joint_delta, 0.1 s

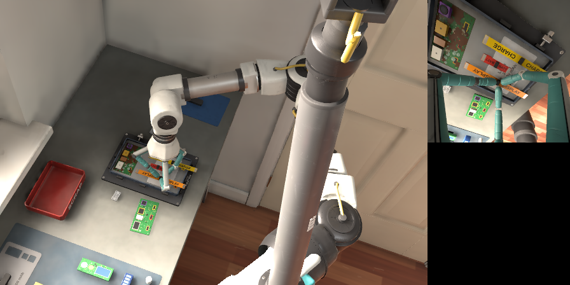R joints 108 40 -105 101 -79 78 27, 510 -80 779, -10 9 -99, -84 -54 3, 11, tips 0 -12 167, 10 6 168, -10 6 167. Torso joints 207. Camera -29 344 2037, 37 -42 -83, -62 -77 11

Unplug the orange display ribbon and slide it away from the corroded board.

R500500500500500500500498t500502500i497499500m502499500
